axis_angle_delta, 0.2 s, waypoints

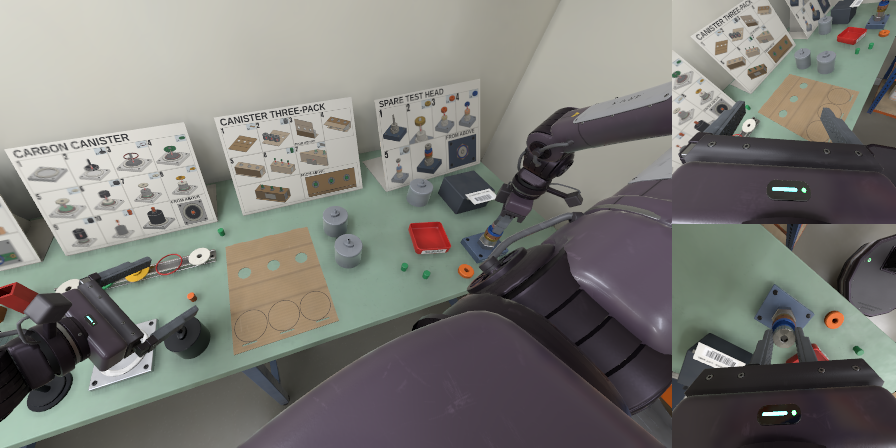R 211 -675 111, 0 0 -100, -34 94 0, 30. L 456 48 238, 37 -81 -45, -91 -22 -34, 110. Base. Camera 115 -50 651, 51 -40 -76, -61 -79 0

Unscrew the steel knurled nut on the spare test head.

right position: 0.0 0.0 0.0; rotation: 0.00 0.00 1.00 27.0; gripper: 0.0
left position: 0.0 0.0 0.0; rotation: -0.60 -0.79 -0.13 0.1
base: 0.0 0.0 0.0
